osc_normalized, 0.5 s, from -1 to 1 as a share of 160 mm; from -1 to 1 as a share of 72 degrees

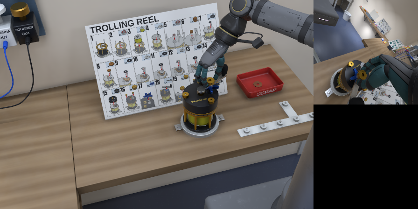R 492 64 995, 1 0 -100, -27 96 -1, 24, tips 12 21 104, 20 58 106, 5 57 106. Base. Camera -220 350 1658, 70 -13 -70, -23 -97 -6

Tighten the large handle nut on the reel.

[0.001, 0.004, 0.002, 0.005, 0.002, 0.129, 0.89, 0.007, 0.062, -0.025, -0.006, -0.013, -0.012, -0.001, -0.024, -0.018, 0.000, 0.000, 0.000]
